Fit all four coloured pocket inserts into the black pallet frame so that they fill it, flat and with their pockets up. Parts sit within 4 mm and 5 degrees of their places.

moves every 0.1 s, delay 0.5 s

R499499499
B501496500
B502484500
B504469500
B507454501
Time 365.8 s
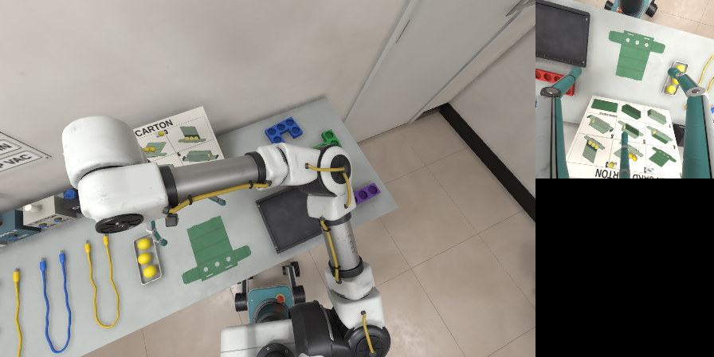C568 R444633284500600500401500489175t500404700i583548700m417548700e526601294

B508444501
B509439501
B509441500
B508447500
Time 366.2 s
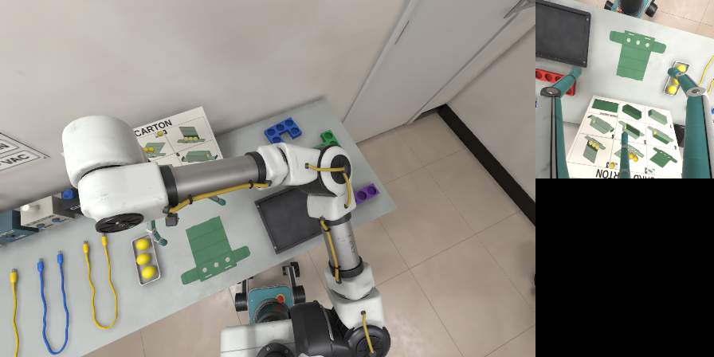C568 R446634284501600500401501489175t500404700i583548700m417548700e528601294

B506457500
B505470500
B503486500
hold
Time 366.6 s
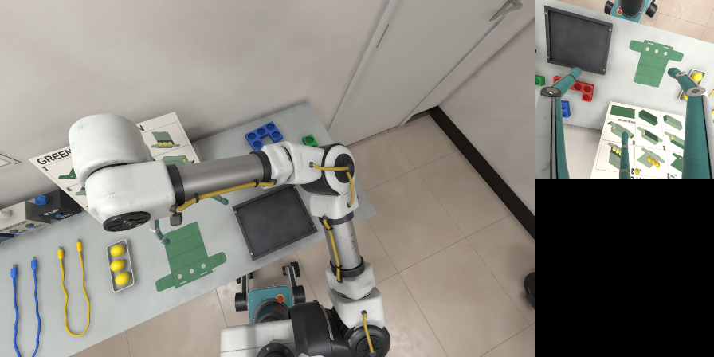C568 R446633284500600500401500489175t500404700i583548700m417548700e526601294

hold
hold
hold
hold
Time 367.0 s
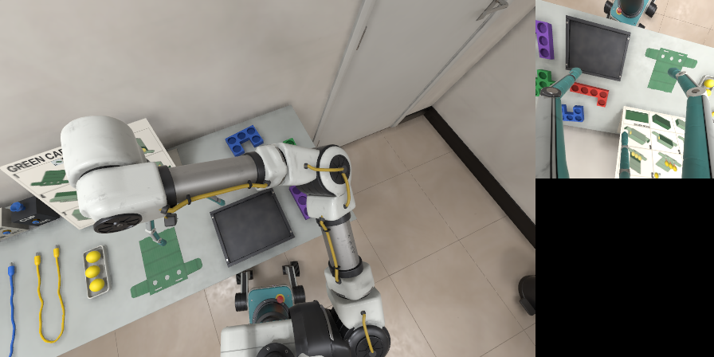C568 R442633284499600500401499489175t500404700i583548700m417548700e521601293

hold
hold
hold
hold
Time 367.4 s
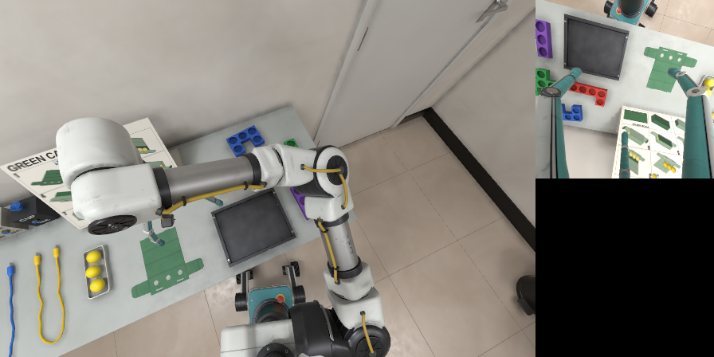C568 R443634284501600500401501489175t500404700i583548700m417548700e524601293

R502502502500499500500t500501500i499499500m501499500e504500502
R507505506500497500500t500507500i494497500m506497500e512501504
R514511512500493500500t500512500i490494500m510494500e524498505
R522517519500490500500t500511500i490495500m510495500e535494505
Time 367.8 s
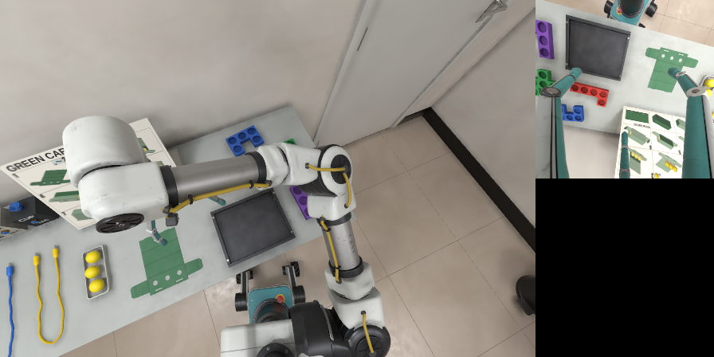C568 R444633284500600500401500489175t500404700i583548700m417548700e525601294

R530524527500486500500t500511500i491495500m509495500e547491504
R538530534500483500500t500506501i493496502m507496502e556489502
R544535539500480500500t500521502i473484503m527484503e560493502
R548538543500479500500t500502499i499499499m501499499e560506506
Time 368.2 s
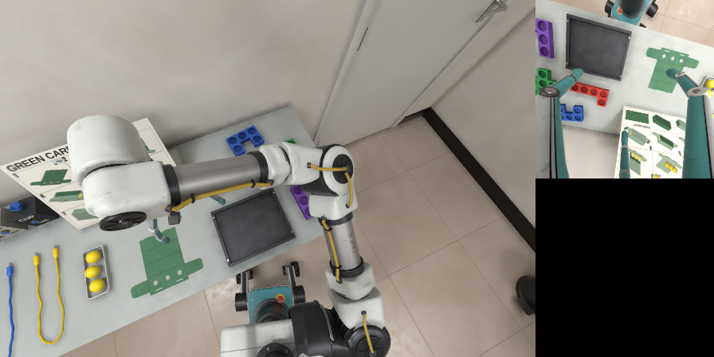C568 R446635285500600500401500487163t500412700i576544700m424544700e528601295

R550539544500478500500t500512500i486492500m514492500e556520511
R551540545500478500500t500491498i512507497m488507497e554521509
R550541545500478500500e551525509
R550540545501477500500t500491499e549529507
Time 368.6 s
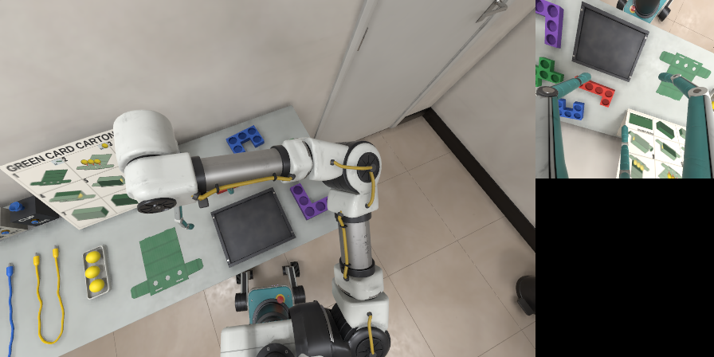C568 R455641293500600500404500473139t500423701i566538701m434538701e539598295

R550541544501477500500e547536508
R550541546501477499500e543538507
R551540545501477499500e541539505
R551540545501478499500e538538503
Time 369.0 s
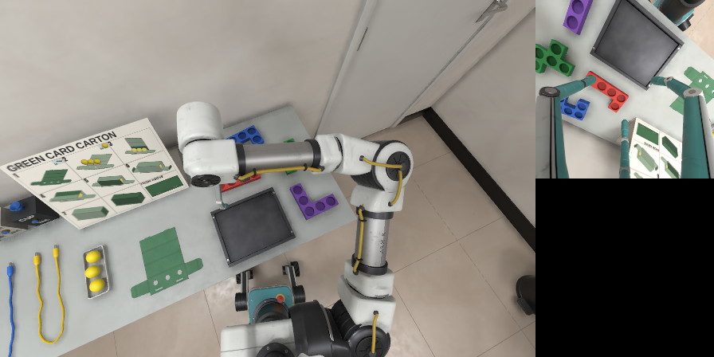C568 R469654307500600499412499452126t500429700i559534701m441534701e556602298

R551540545501478499500e537538501
R550538545501478500500e536535498
R549530543501478500500
R546521541501479500500
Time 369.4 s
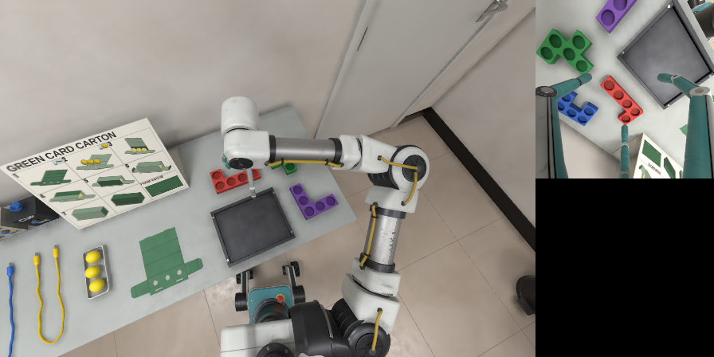C568 R484666321499600499426499433139t500424699i566538699m435538699e570610299

R539516534501482499500
R531515527501486499500
R520515518501491499500
R512514510501494499500
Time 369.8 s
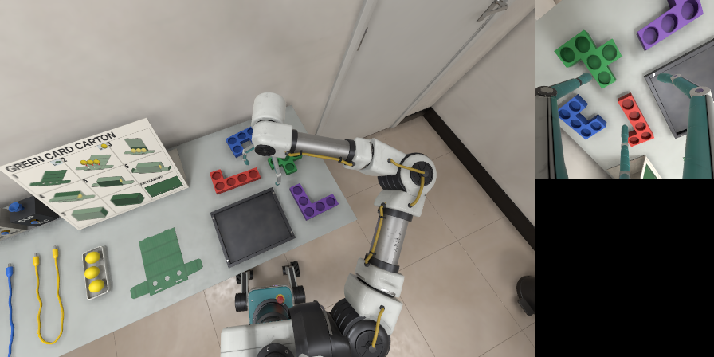C568 R500678334500600499443499418139t500424699i566538699m435538699e582621299

R505510505
R502507501
R500503500500500500500
hold
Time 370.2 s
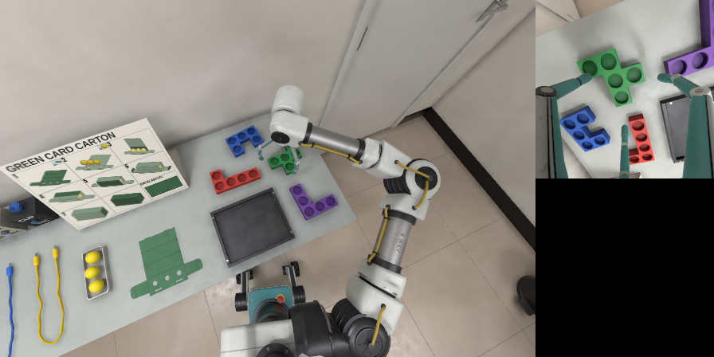C568 R511684345500600500460500408139t500424699i566538699m435538699e588627298

R499500499
hold
hold
hold
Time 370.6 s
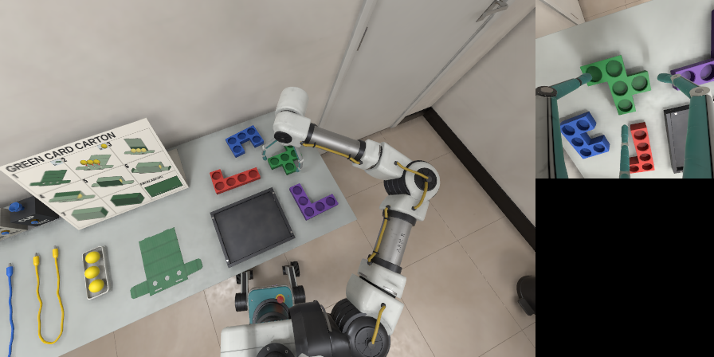C568 R514687347500600500463500407139t500424699i566538699m435538699e590630298

hold
R499498498
R499497498
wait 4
R498502498
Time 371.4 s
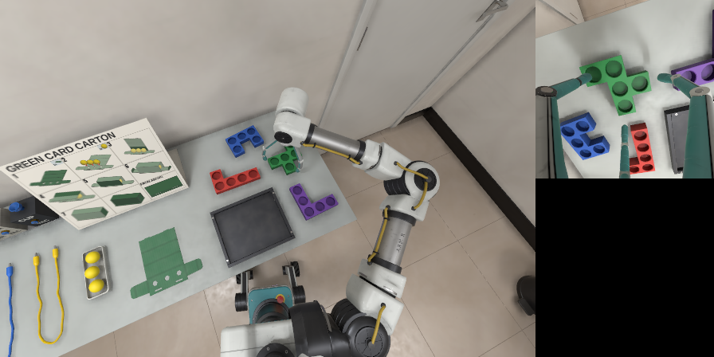C568 R514688347500600500463500407139t500424699i566538699m435538699e590630298

R497507498
R497512498
R497515498
R498515498
R499514498e502506500
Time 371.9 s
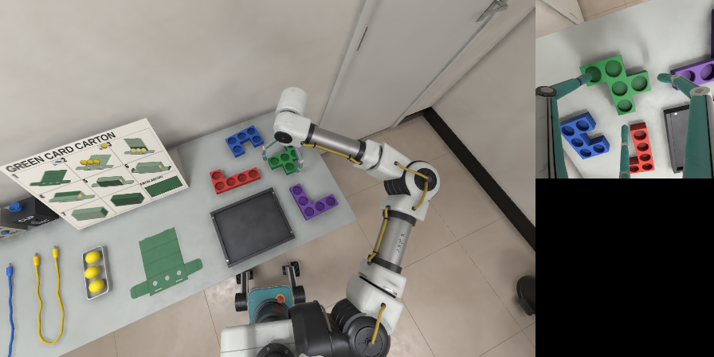C568 R514687347500600500463500407139t500424699i566538699m435538699e590630298

R500512499
R500509499t500503500i497498500m503498500
R499505499t500509500i492495500m508496500
R499503499t500512500i489494500m511494500
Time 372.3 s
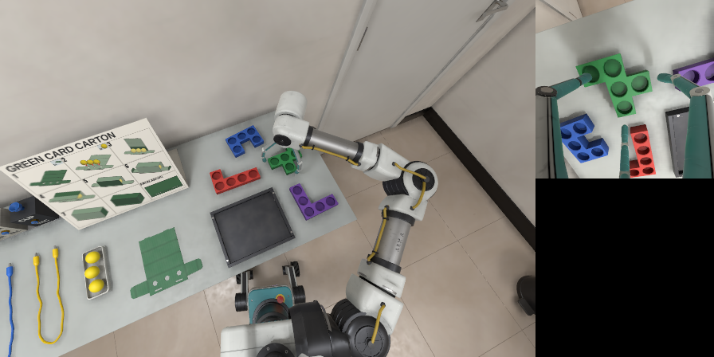C568 R513691347500600500463500407139t500424699i566538699m435538699e590632298

Rt500512500i489494500m511494500
Rt500505501i493496501m506496501
Rt500522500i471483499m528483499
Rt500541496i449470492m550471492
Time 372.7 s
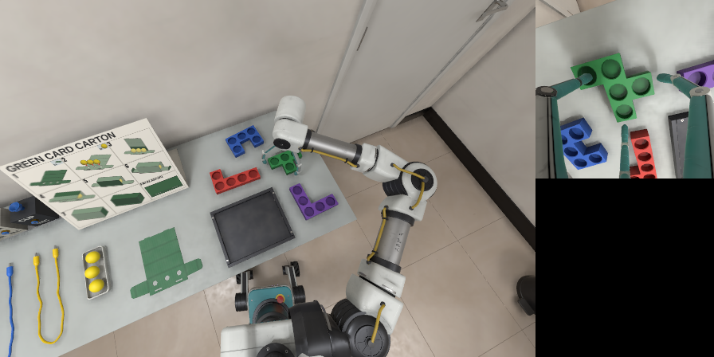C568 R513695347500600500463500407134t500426699i564537699m436537699e591633299

Rt500550492i439464485m560464485
R499499499t500549493i440463485
R499494499i441461485m559462485
R499487498t500547494
R499476498
R498465495501503500500
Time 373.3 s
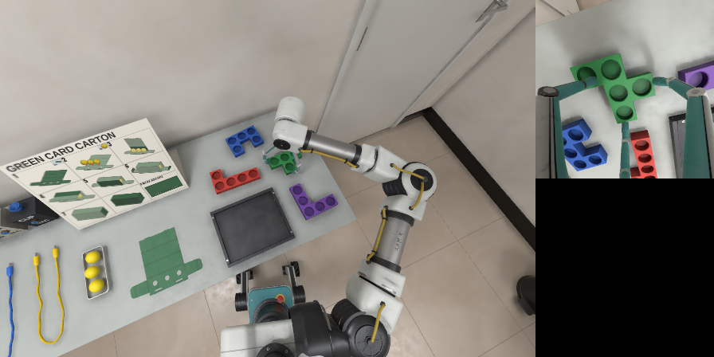C568 R513696347500600500463500407114t500437699i554533699m446533700e591634299

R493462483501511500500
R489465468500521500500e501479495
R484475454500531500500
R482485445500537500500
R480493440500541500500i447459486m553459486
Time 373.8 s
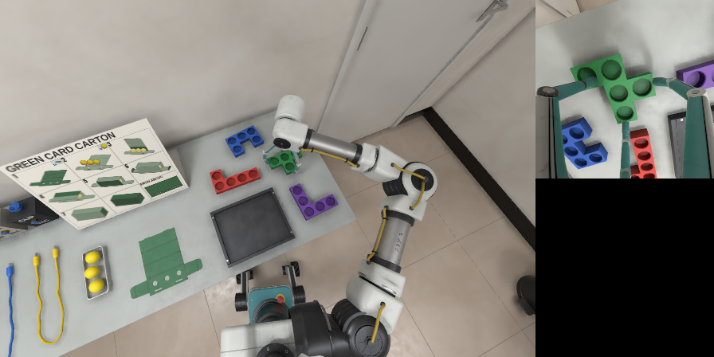C568 R513693346500600500463500407114t500437699i554534699m446533700e590633298

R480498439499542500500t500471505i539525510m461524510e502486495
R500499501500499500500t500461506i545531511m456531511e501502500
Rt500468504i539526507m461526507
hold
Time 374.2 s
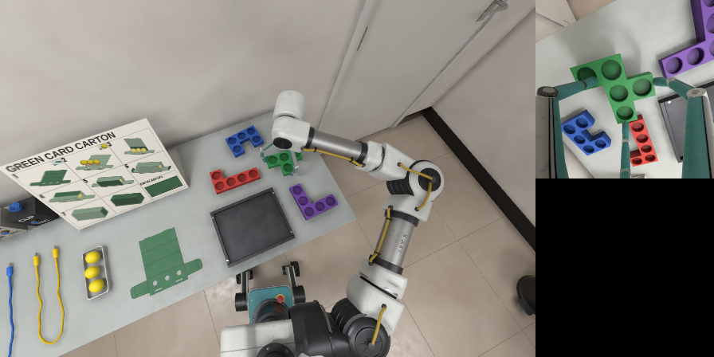C568 R511683340500600500448500415112t500435699i550534700m450535700e591627297

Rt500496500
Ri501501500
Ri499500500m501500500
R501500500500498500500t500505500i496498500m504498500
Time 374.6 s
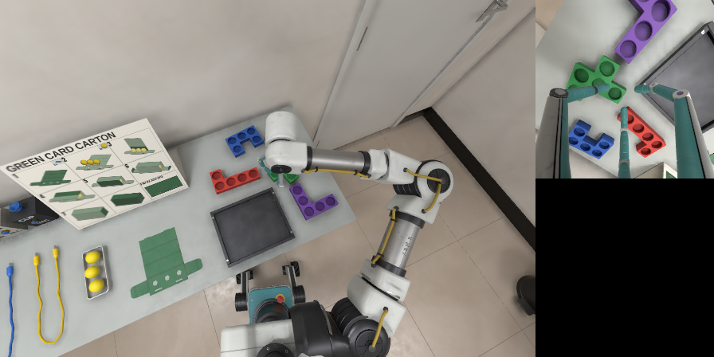C568 R506681326500600502423501436087t500448699i543524699m458524700e592623297

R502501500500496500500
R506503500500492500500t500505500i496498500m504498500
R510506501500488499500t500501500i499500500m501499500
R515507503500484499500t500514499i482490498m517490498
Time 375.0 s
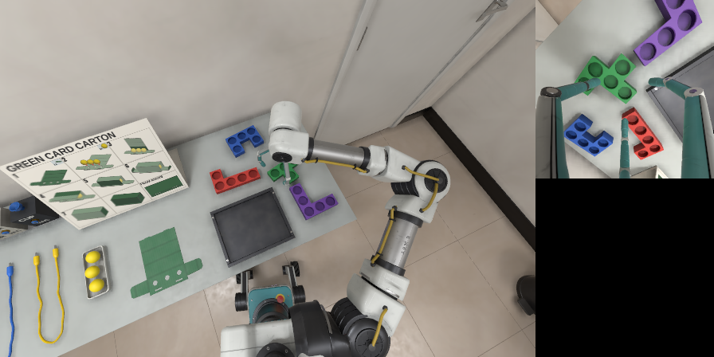C568 R508682332500600501432500427104t500441700i551529700m449529700e591625296

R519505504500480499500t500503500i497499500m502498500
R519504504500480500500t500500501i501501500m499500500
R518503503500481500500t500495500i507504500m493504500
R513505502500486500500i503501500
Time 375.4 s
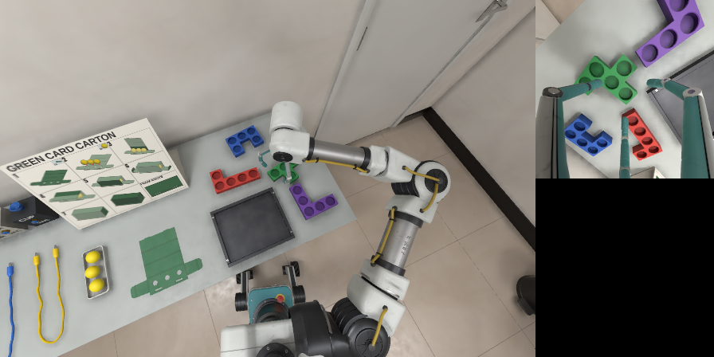C568 R509682332500600501435500424095t500446700i547527700m453527700e592625296

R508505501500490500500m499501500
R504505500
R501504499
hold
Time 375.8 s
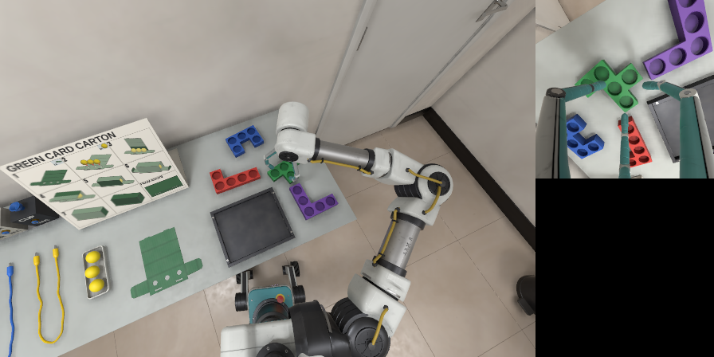C568 R515685334500600500452500412084t500451700i542524699m458524700e597629295

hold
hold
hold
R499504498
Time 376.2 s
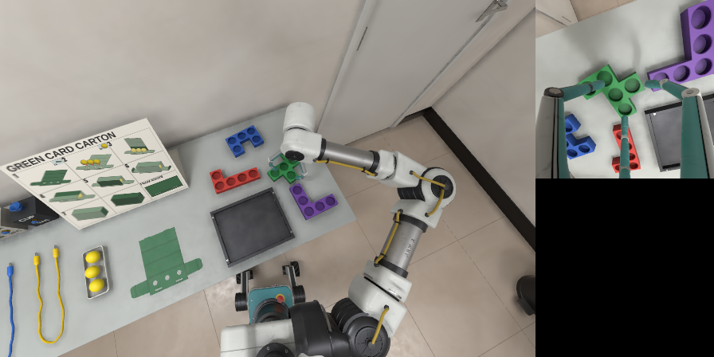C568 R517686334500600500461500408088t500450699i544525699m456525699e598630294

R499509498
R499515498
R499517498
R499516498e502507500
R499514499
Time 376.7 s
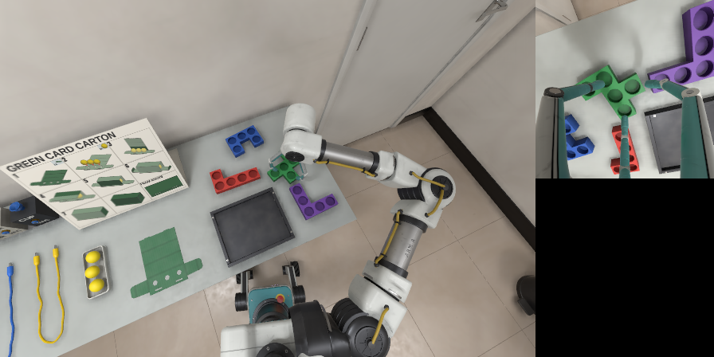C568 R518687334500600500462500408088t500450699i544525699m456525699e598631294

R499511499
R499509499t500503500i497499500m502499500
Rt500509500i493496500m507496500
R500503499t500512500i490494500m510494500
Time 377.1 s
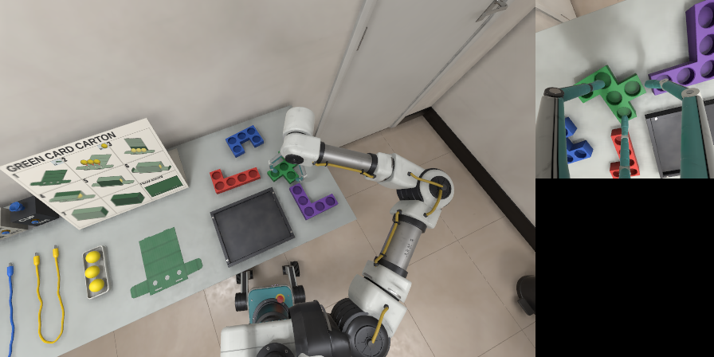C568 R517691334500600500462500408088t500450699i544525699m456525699e599633294

Rt500510500i496498500m510494500
R499500499t500509499i487492498m513493498
Rt500526493i465479489m533481490
Rt500542486i446468477m552470478
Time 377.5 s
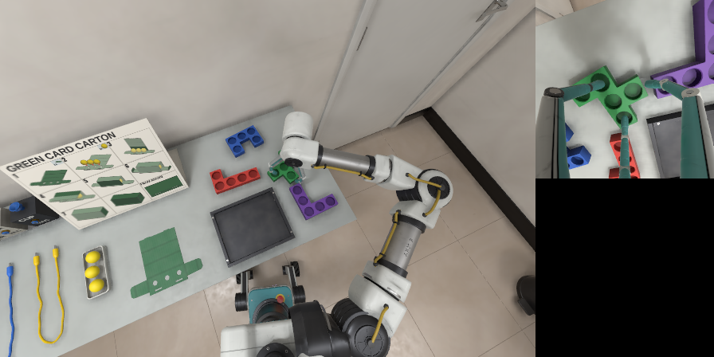C568 R517695334500600500462500408084t500452699i542524699m458525699e599634294

Rt500543486i445467476m553469477
R499498499
R499494499t500541487m553468477
R499487499
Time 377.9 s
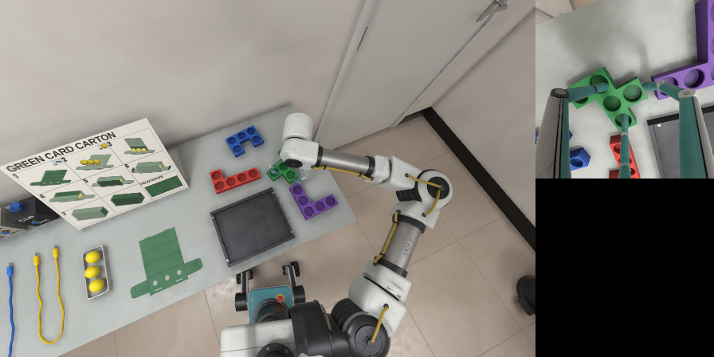C568 R518696334500600500462500408070t500460699i537522699m464521699e600634294

R499475498
R498466495501503499500
R493462486501511500500
R487465476501522500500e495478498
R482475465500531500500e497479497
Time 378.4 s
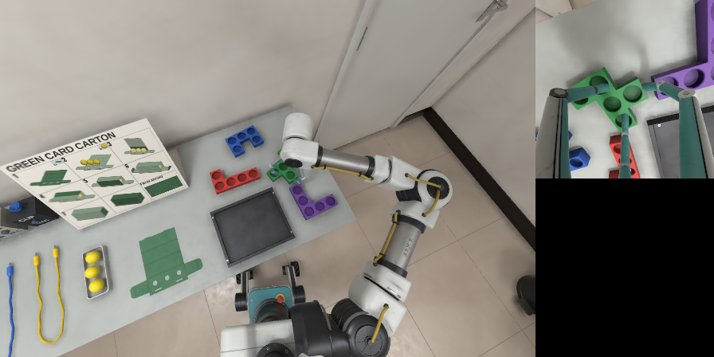C568 R517695334500600500462500408068t500462698i536522699m465521699e599634294

R479485458500537500500e495481498
R477493455499541500500e495485499
R477497454500542500500e494487500
R477498454500543500500e494486500
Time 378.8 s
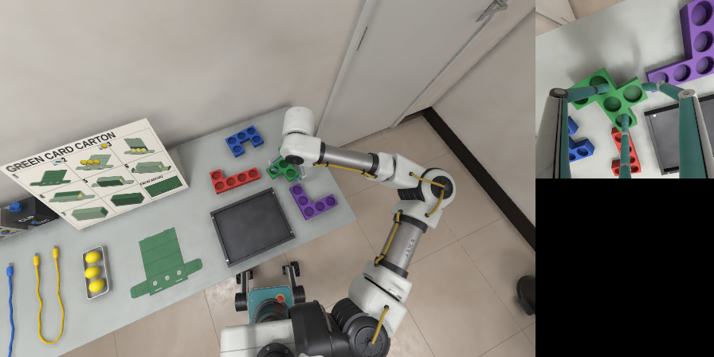C568 R516686331500600501454501411068t500462698i536522699m465521699e598629293

R476499453500543501500e492485500
R476499453499544501500e490483500
R476499453499544501500e489482500
R477499453499544501500e485479499
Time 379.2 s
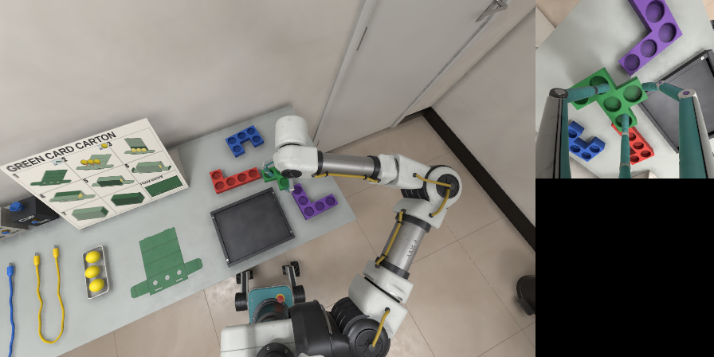C568 R510682319500600501423501436068t500462698i536522699m465521699e596623293

R476499453500543500500
R477499453500543500500
R477499453500542500500
R478501456500540501500
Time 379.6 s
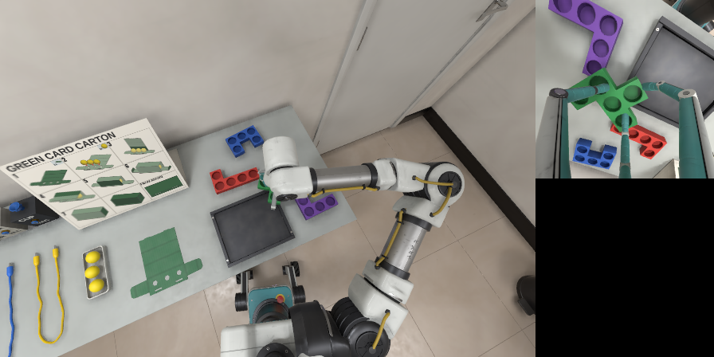C568 R504682307500600501404501471068t500462698i536522699m465521699e594619293

R480504460499537501500
R484509468499530501500e483485499
R488514475499523500500
R492515484500515500500
